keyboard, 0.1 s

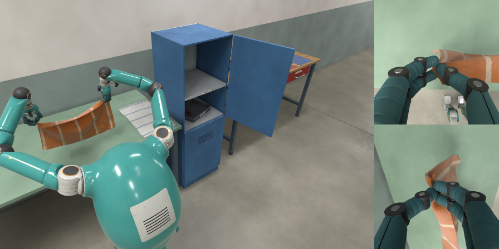R -523 771 1356, -26 91 32, 55 41 -73, 0, tips 0 -7 146, 12 4 146, -12 5 147. L -851 772 1100, -25 92 32, 81 2 58, 0, tips 0 7 145, 12 -5 147, -12 -5 146. Base. Camera 1908, 0 58 81, 100 0 0

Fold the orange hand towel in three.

-
